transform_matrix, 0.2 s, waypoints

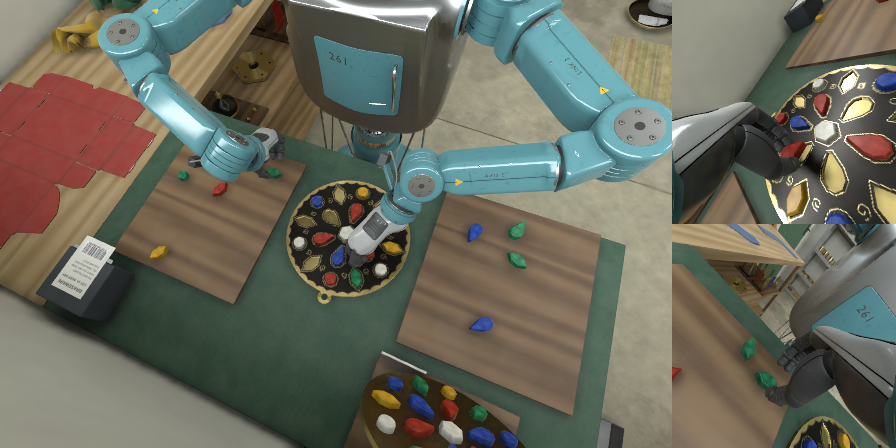R 390 -119 54, 0 0 -100, -100 -10 0, 35, tips 15 22 124, 21 72 125, 4 72 125. L 495 153 37, -1 0 -100, -89 45 1, 19, tips 15 -29 124, 21 -63 125, 4 -63 125. Base. Camera 720 236 732, -34 -22 -92, -39 92 -7
right matrix: 0.098 -0.995 -0.002 0.390 -0.995 -0.098 0.002 -0.119 -0.002 0.001 -1.000 0.054; gripper: 0.035; thumb: 0.015 0.022 0.124; index: 0.021 0.072 0.125; middle: 0.004 0.072 0.125
left matrix: -0.447 -0.894 -0.006 0.495 -0.894 0.447 0.002 0.153 0.001 0.006 -1.000 0.037; gripper: 0.019; thumb: 0.015 -0.029 0.124; index: 0.021 -0.063 0.125; middle: 0.004 -0.063 0.125
base: 0.000 0.000 0.000

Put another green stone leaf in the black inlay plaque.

right matrix: 0.132 -0.991 -0.003 0.390 -0.991 -0.132 0.002 -0.123 -0.003 0.003 -1.000 0.053; middle: 0.004 0.073 0.125
left matrix: -0.446 -0.895 -0.004 0.494 -0.895 0.446 -0.001 0.149 0.003 0.003 -1.000 0.031; gripper: 0.004; thumb: 0.015 -0.040 0.121; index: 0.020 -0.056 0.123; middle: 0.004 -0.058 0.123
